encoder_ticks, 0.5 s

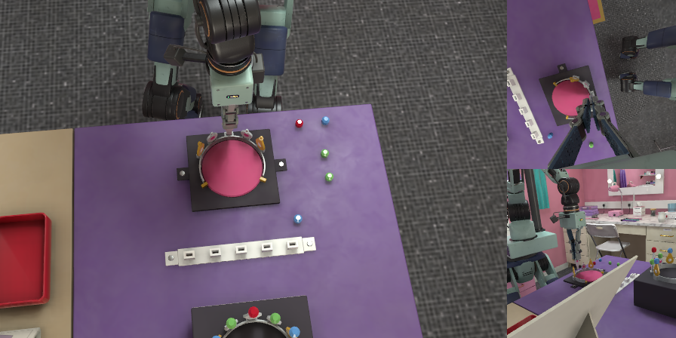R joints 18 20 33 121 -15 43 -79, 424 74 94, 1 0 -100, -97 -22 -1, 6. Torso joints 301. Camera 866 126 947, -38 0 -93, -11 99 4
2252,2272,2420,3421,1875,2540,1154,6,301

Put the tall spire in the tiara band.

2248,2278,2417,3421,1871,2540,1160,0,301
